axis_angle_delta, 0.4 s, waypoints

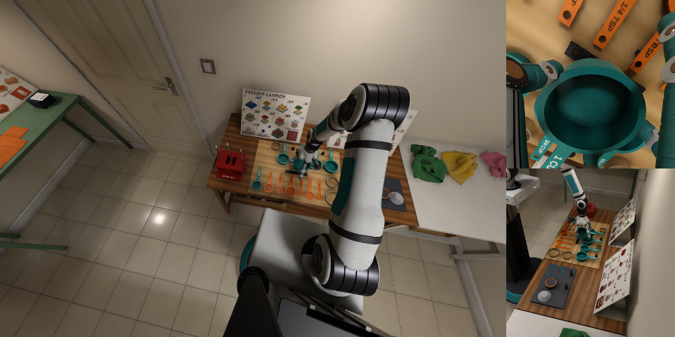R 564 84 100, 1 1 -100, 25 97 1, 93, tips 0 -55 146, 94 -31 143, 32 44 146, -32 44 147, -94 -31 142. Base. Camera 5 208 963, 45 14 -88, 31 -95 0

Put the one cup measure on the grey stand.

position: -1.6 -15.4 0.5; rotation: -0.27 0.62 -0.74 0.7; gripper: 7.9; thumb: 0.0 0.5 0.0; index: 0.0 0.0 0.0; middle: -0.3 -0.5 0.0; ring: 0.2 -0.4 0.0; little: -0.1 0.0 -0.1
base: 0.0 0.0 0.0
